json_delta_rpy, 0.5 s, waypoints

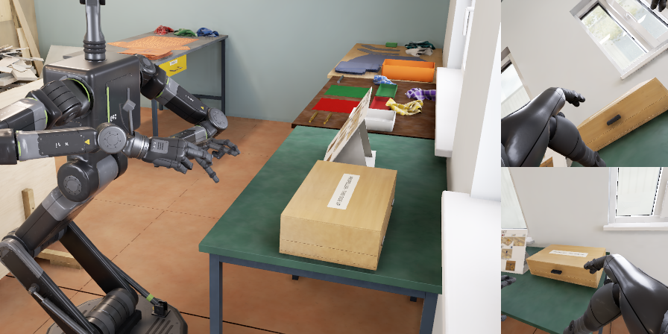R 400 -218 1041, 18 71 -68, 96 0 26, 96, tips 15 -12 123, 24 106 124, 6 106 125, -10 40 66, -21 39 59. L 402 51 934, 84 -4 -53, -53 3 -84, 96, tips 15 12 123, 24 -106 124, 6 -107 126, -10 -40 66, -21 -39 60. Base. Camera 962 -1470 1556, -28 89 -36, 95 31 2

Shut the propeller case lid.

{"right": {"position": {"x": 0.3, "y": -0.2, "z": 0.0}, "rotation": {"roll": 0.0, "pitch": 0.1, "yaw": 0.0}, "thumb": {"thumb_x": 0.1, "thumb_y": 0.4, "thumb_z": -0.2}, "index": {"index_x": -0.2, "index_y": -0.9, "index_z": 0.3}, "middle": {"middle_x": -0.1, "middle_y": 0.2, "middle_z": 0.0}, "ring": {"ring_x": -0.1, "ring_y": 0.0, "ring_z": 0.1}, "little": {"little_x": 0.3, "little_y": 0.0, "little_z": 0.0}}, "left": {"position": {"x": 0.4, "y": 0.0, "z": -0.2}, "rotation": {"roll": 0.0, "pitch": 0.1, "yaw": 0.0}, "thumb": {"thumb_x": 0.0, "thumb_y": -0.7, "thumb_z": 0.3}, "index": {"index_x": -0.1, "index_y": -0.5, "index_z": 0.6}, "middle": {"middle_x": -0.1, "middle_y": -0.8, "middle_z": -0.3}, "ring": {"ring_x": 0.0, "ring_y": 0.1, "ring_z": -0.1}, "little": {"little_x": 0.3, "little_y": 0.0, "little_z": 0.0}}, "base": {"forward": -61.5, "left": 0.0, "turn_left": -0.1}}
